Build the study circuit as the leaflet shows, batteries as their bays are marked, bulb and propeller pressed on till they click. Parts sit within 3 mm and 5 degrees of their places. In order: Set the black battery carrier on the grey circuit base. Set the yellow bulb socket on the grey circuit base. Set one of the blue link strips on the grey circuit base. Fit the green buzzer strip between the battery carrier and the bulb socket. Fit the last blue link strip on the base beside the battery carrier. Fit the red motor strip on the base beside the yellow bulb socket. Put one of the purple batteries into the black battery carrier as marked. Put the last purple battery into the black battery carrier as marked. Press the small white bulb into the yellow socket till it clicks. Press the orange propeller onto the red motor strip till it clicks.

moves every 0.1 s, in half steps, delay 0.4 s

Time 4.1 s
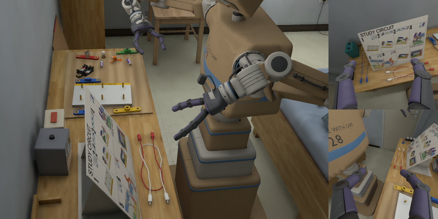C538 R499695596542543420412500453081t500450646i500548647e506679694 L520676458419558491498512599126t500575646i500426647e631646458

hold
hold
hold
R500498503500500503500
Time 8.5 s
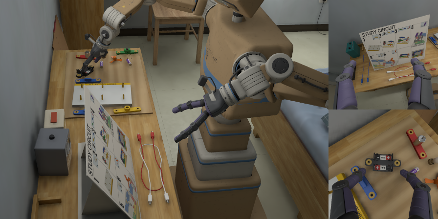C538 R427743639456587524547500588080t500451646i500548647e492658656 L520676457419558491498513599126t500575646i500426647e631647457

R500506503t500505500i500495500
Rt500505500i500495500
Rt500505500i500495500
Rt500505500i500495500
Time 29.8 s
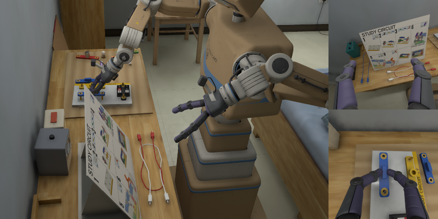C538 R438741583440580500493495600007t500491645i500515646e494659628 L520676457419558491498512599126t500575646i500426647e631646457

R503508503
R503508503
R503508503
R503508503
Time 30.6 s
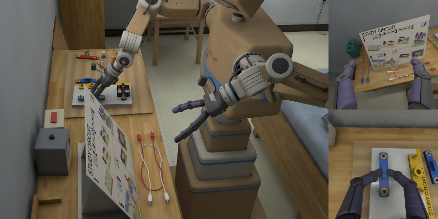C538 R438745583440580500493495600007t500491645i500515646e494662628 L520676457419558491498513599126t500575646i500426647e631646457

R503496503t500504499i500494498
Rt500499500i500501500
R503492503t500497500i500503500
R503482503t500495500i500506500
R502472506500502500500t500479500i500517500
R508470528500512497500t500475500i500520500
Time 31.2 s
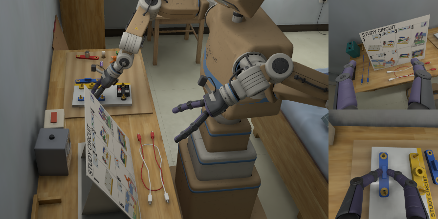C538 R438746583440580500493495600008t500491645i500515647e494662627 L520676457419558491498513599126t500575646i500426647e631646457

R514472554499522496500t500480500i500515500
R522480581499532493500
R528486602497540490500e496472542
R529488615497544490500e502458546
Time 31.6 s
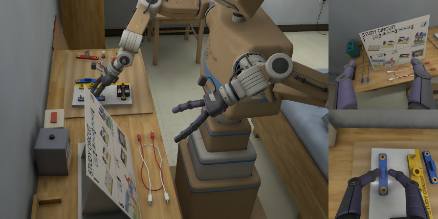C538 R438743583440580501493494600022t500483646i500521647e494660628 L520676457419558491498513599126t500575646i500426647e631646457

R530492619497546490500e501468551
R531496620495546488500e502474558
R531498620495546488500e505474561
R531500620494546490500e507482570
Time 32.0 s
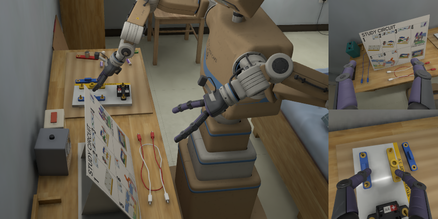C538 R442740596445583510511495599056t500463646i500536647e493655636 L520676457419558491498512599126t500575646i500426647e631646457

R531500620492546491500
R531500620492546491500
R531500620494546492500
R531504618492546494500
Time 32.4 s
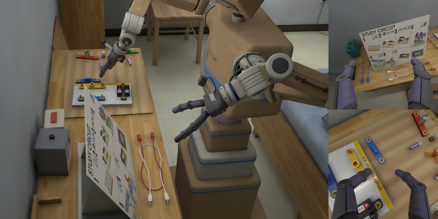C538 R449739625458587525546497589056t500463646i500536647e493649649 L520676457419558491498512599126t500575646i500426647e631646457

R531504620492546494500
R530504616490544495500
R529506615490542495500e539508574
R526508601492538496500
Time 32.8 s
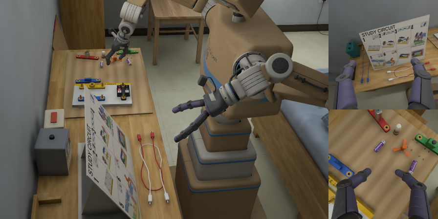C538 R456739650473591531573498569056t500463646i500536647e496648668 L520676457419558491498512599126t500575646i500426647e631647457

R523508586493532498500
R519508565497522500500
R512508542498512501500
R506504519498506501500
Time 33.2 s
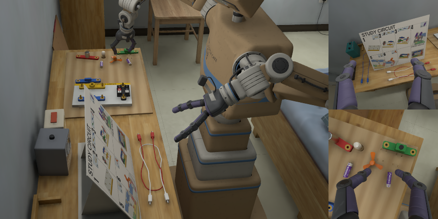C538 R462741676487594531591499541056t500463646i500536647e505650687 L520676458419558491498513599126t500575646i500426647e631647457

R502500506500502500500
hold
hold
hold
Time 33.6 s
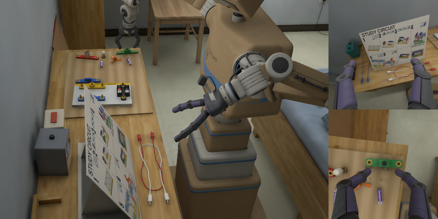C538 R466743690493596528597500524056t500463646i500536647e511653696 L520676458419558491498513599126t500575646i500426647e631647457

hold
R502498499
R502498496
hold
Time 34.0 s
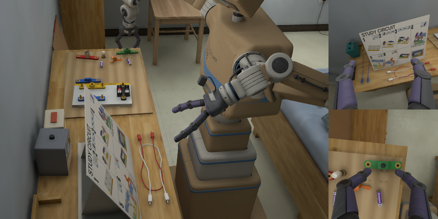C538 R466744691494596528597500523056t500463646i500536647e511653696 L520676458419558491498513599126t500575646i500426647e631647457

hold
hold
R500508513t500505500i500495500
R498520523
R498524523t500505500i500495500
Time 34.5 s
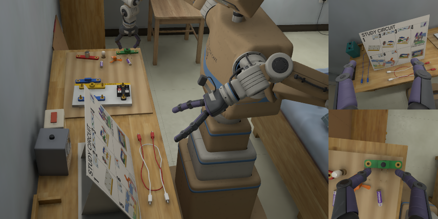C538 R466744690494596529597500523056t500463646i500536647e511653696 L520676458419558491498513599126t500575646i500426647e631647457

R499520514t500505500i500495500
R501512507t500505500i500495500
Rt500505500i500495500
Rt500505500i500495500
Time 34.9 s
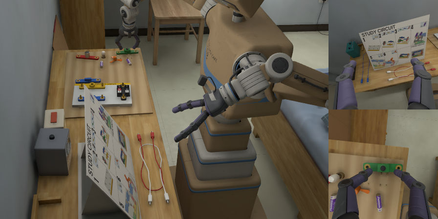C538 R466747693494596529597500523049t500467646i500533647e511655696 L520676458419558491498513599126t500575646i500426647e631647457

Rt500505500i500495500
Rt500505500i500495500
Rt500505500i500495500
Rt500502500i500495500
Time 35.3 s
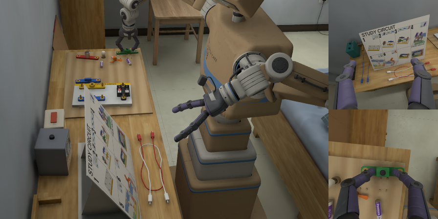C538 R466749695494596529597500523038t500473646i500527647e511657697 L520676458419558491498513599126t500575646i500426647e631647457

Rt500509497i500486495
Rt500518493i500473488
Rt500526488i500463481
Ri500465482
Rt500526488i500464482
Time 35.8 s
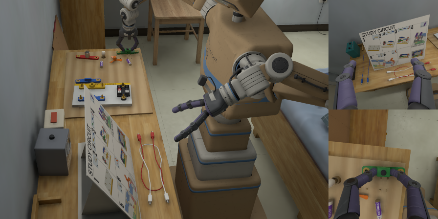C538 R466749695494596528597500523029t500478646i500523647e511656697 L520676458419558491498513599126t500575646i500426647e631647457

R502496499
R502488499
R502476496
R501456483
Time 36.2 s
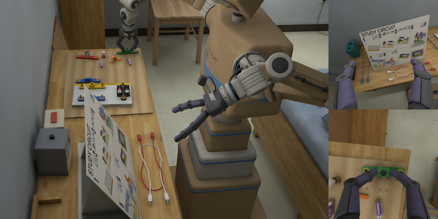C538 R466749695494596528597500523025t500479645i500521646e511656697 L520676458419558491498513599126t500575646i500426647e631647457

R499440462501502502500
R493438427503504500500e473456449
R490446396503504500500e460444419
R489454378503504500500e458440397
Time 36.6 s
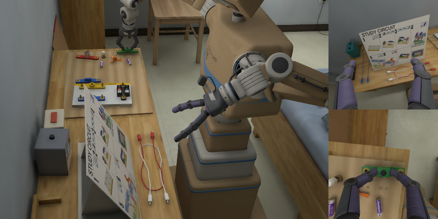C538 R466747694493596528597500523025t500479645i500521646e511655697 L520676458419558491498513599126t500575646i500426647e631647457

R489464376503504500500e460458390
R488474371502504499500e465468381
R489482373502504499500e470484381
R488486371500506500500e478490372
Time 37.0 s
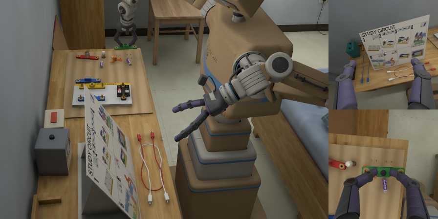C538 R464735679493595530598501521025t500479645i500521646e506646687 L520676458419558491498513599126t500575646i500426647e631647457

R488494368501506502500e487500367
R488500368501504502500e493518362
R489508376500502500500
R490518388500502500500
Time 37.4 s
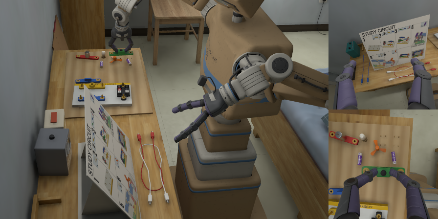C538 R461729652494594533598500518025t500479645i500521646e499639662 L520676457419558491498513599126t500575646i500426647e631646457

R491526408501504502500
R494530437501502502500
R498530467
R501518489
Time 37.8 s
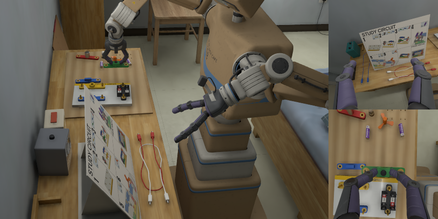C538 R458730623495594534599500514025t500479645i500521646e497642633 L520676457419558491498513599126t500575646i500426647e631646457

R500504500
hold
hold
hold
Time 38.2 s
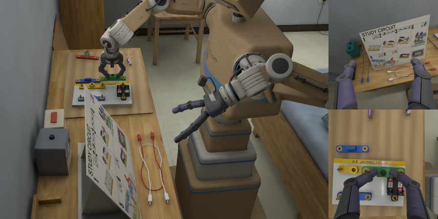C538 R456736608496593536599499513025t500479645i500521646e500653616 L520676457419558491498512599126t500575646i500426647e631646457

hold
R502498506
R504498507
hold
hold
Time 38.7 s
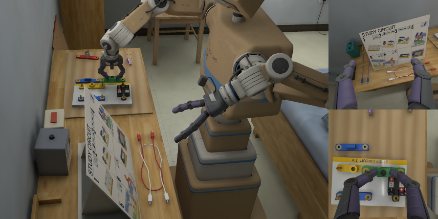C538 R456737608496593535599500513025t500479645i500521646e500654615 L520676457419558491498512599126t500575646i500426647e631646457

hold
R503500503497502500500
R503504503490502498500
R504508505489502496500
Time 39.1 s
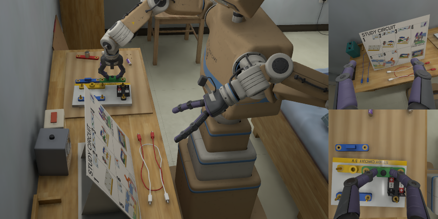C538 R456737608496594535599500513025t500479645i500521646e500653616 L520676457419558491498513599126t500575646i500426647e631646457

R504508505
R503510503
R501508502
R501510502
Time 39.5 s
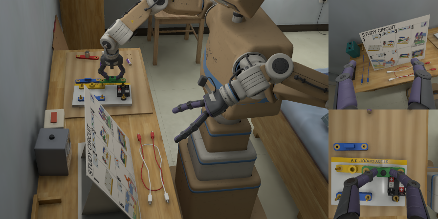C538 R456738608497595531599499512025t500479645i500521646e499653618 L520676457419558491498512599126t500575646i500426647e631646457

R503510503
R503510503
R503508503
R503506503
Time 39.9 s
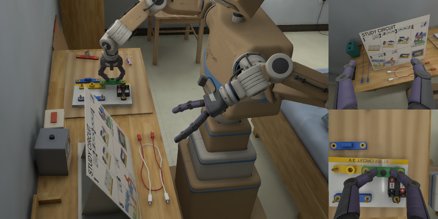C538 R456741608498595530599499512025t500479645i500521646e498654620 L520676457419558491498512599126t500575646i500426647e631647457

hold
hold
hold
Rt500513495i500480493
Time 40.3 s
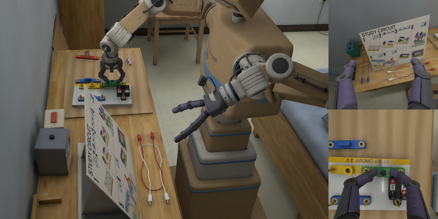C538 R456743608498595530599499512025t500479645i500521646e497656619 L520676457419558491498513599126t500575646i500426647e631646457

R503496503t500501500i500499500
R503494503t500498500i500502500
R503492503t500496500i500504500
R503480503t500496500
R503466503500498500500
R501468504502486499500t500498500i500502500
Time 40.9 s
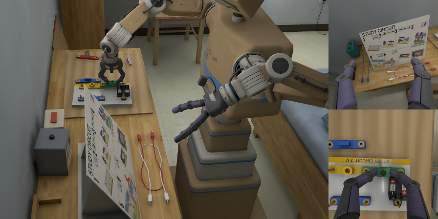C538 R456743608498595530599499512027t500479645i500522647e497656619 L520676457419558491498513599126t500575646i500426647e631646457

R495476507503472500500t500498500
R483484514505456503500
R474488522507442505500i500501500
R469496526507434505500
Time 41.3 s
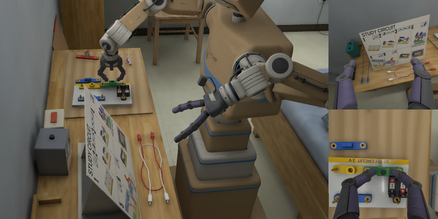C538 R456740608497595530599499512035t500474646i500526647e498653620 L520676457419558491498513599126t500575646i500426647e631646457

R468500527507432505500e488490547
R465504527505432506500e482502562
R465506527506432508500e483504570
R468508527505432509500e485508578
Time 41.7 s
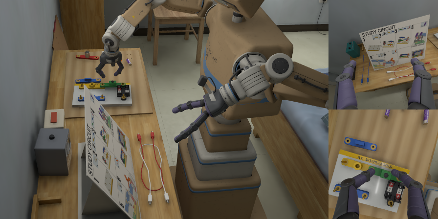C538 R452736611486594531591499542038t500472646i500527647e498648623 L520676457419558491498512599126t500575646i500426647e631646457

R468510527502430509500e485518591
R468514527502430509500e489532601
R465514527501430510500e495538606
R471514525499440508500e504530588
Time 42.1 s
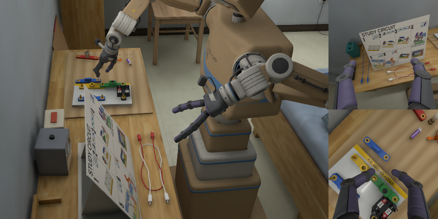C538 R444737616468592524559499581038t500472646i500527647e495646636 L520676457419558491498512599126t500575646i500426647e631646457

R477514522499448508500
R482514515498464507500
R489512512498478504500
R495506507e500518516
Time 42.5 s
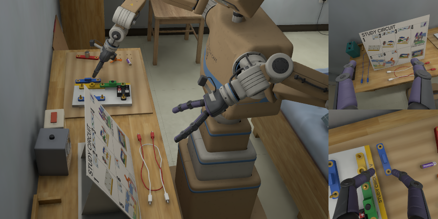C538 R436740621454589506511499599038t500472646i500527647e493652657 L520676457419558491498512599126t500575646i500426647e631647457

Re500510506
R501498502
hold
hold
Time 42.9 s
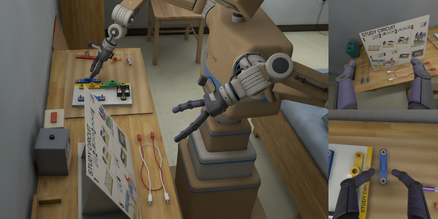C538 R432743624451587492483500599038t500472646i500527647e495655668 L520676457419558491498513599126t500575646i500426647e631647457

hold
R501498502
R502498499
hold
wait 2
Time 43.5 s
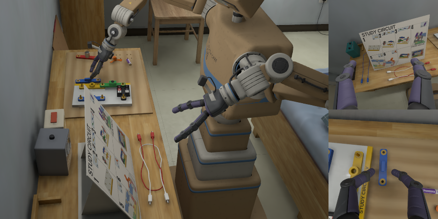C538 R431744624451587491482500598038t500472646i500527647e495656669 L520676457419558491498513599126t500575646i500426647e631647457

R488510502t500504500i500495500
R479522502
R482526500t500504500i500495500
R489520499t500504500i500495500e494528492
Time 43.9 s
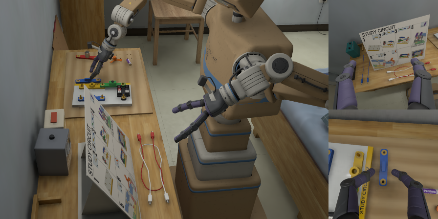C538 R431744624451587491482500598038t500472646i500527647e495656669 L520676457419558491498513599126t500575646i500426647e631647457

R497512500t500504500i500495500e497522500
Rt500504500i500495500e498516504
R501498502t500504500i500495500
Rt500504501i500495500
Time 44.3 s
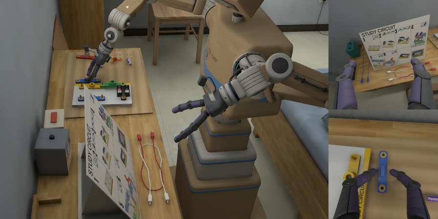C538 R428749623451587491482500598029t500477646i500523647e493660666 L520676457419558491498513599126t500575646i500426647e631647457

Rt500504501i500495500
Rt500504500i500495500
Rt500506500i500495500
Rt500506500i500495500
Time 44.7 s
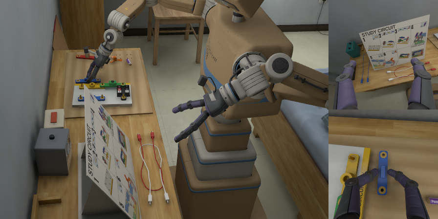C538 R427750623451587491482500598019t500482646i500517647e493663667 L520676457419558491498513599126t500575646i500426647e631647457

Rt500501499i500498499
Rt500506497i500489495
Rt500511494i500481490
Rt500515493i500477488
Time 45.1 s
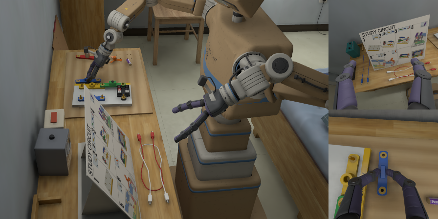C538 R427750623451587491482500598010t500486647i500513647e493663667 L520676457419558491498513599126t500575646i500426647e631647457

R501496502
R503488503i500476488
R503474500
R509452492
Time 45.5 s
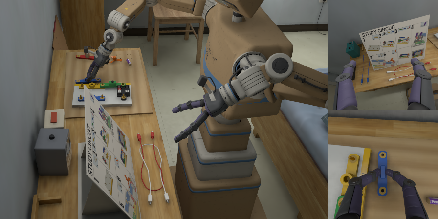C538 R427750623451587491482500598008t500488646i500512647e493663667 L520676457419558491498513599126t500575646i500426647e631647457

R519434482500502500500
R540426458500504500500
R559426437503504500500
R573436420503506500500
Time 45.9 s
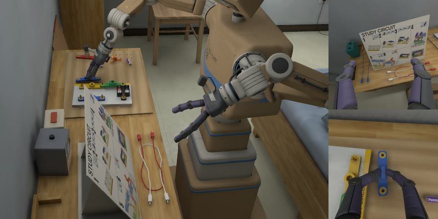C538 R428747623451587491482500598007t500488645i500512647e493662667 L520676457419558491498513599126t500575646i500426647e631647457

R581454410503506500500
R584478408502504499500e500470411
R584498408502504499500e506474395
R572526424502504499500e508490401
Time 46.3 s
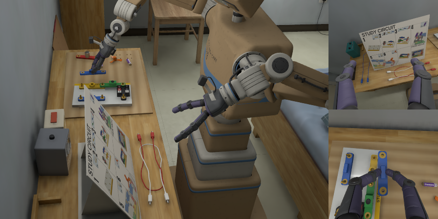C538 R437731612450586493484499599007t500488645i500512647e494652664 L520676457419558491498513599126t500575646i500426647e631647457

R554546446502504499500
R534550469
R515540487500502500500
R506522498
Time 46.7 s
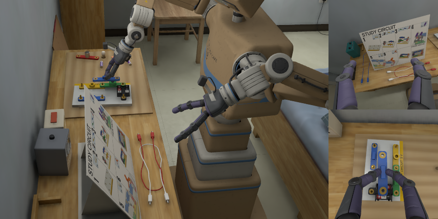C538 R454728592450586496488498599007t500488645i500512647e495645646 L520676457419558491498513599126t500575646i500426647e631646457

hold
hold
hold
hold
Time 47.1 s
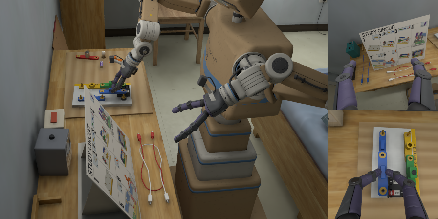C538 R460738586450586498490497599007t500488645i500512647e495649634 L520676457419558491498513599126t500575646i500426647e631647457

R500498503
hold
Rt500513495i500475487
R501496504
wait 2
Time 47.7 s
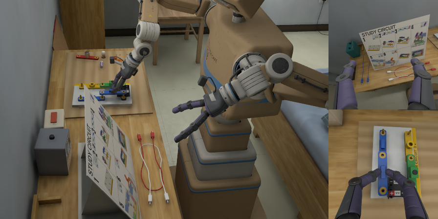C538 R460739586450586497490497599007t500488645i500512647e495650633 L520676457419558491498513599126t500575646i500426647e631647457

R501498502
R502502499507502502500
R503504497511504504500
R503506497507504502500
R503508500503502500500
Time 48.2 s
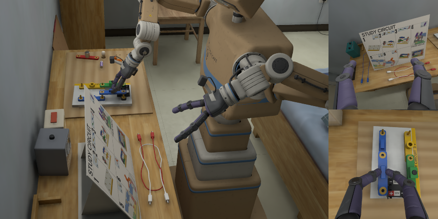C538 R460739587450586497490497599007t500488646i500512647e494650634 L520676457419558491498513599126t500575646i500426647e631647457

R503510503
R503508503
R501508502
R501510502
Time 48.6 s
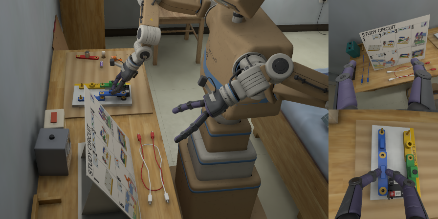C538 R460740586449586503493492599007t500488646i500512647e495651628 L520676457419558491498512599126t500575646i500426647e631647457

R503510503
R503508503
hold
hold
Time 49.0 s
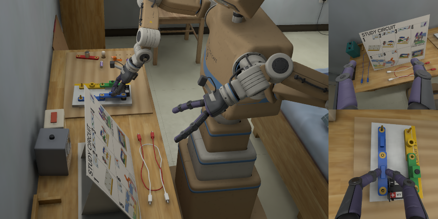C538 R460743586449586504493491599007t500488646i500512647e495653628 L520676457419558491498513599126t500575646i500426647e631647457

hold
Rt500506497i500487494
R501498502t500501500i500499500
R501496502t500498500i500502500
R501494502t500496500i500505500
R503484503t500489500i500511500
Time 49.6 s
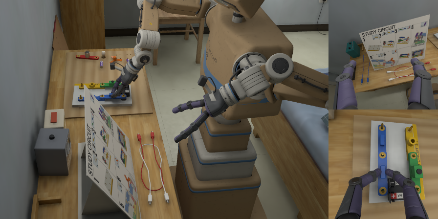C538 R460744586448586504492491599007t500488646i500512647e495654627 L520676457419558491498513599126t500575646i500426647e631647457

R499472508t500480500i500519499
R487468532498510501500t500485500i500516499
R474470562497520503500i500510500e500470531
R460476589497528503500e499470543
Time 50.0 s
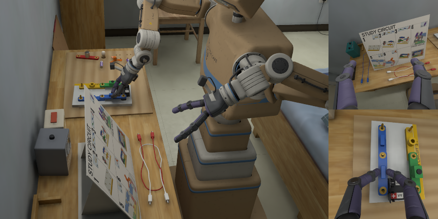C538 R460744586449586503492491599013t500485646i500515647e495654627 L520676457419558491498512599126t500575646i500426647e631647457

R450484611497534503500i500501500e495482559
R447490620498538504500
R448492618498538504500
R446496619498536504500
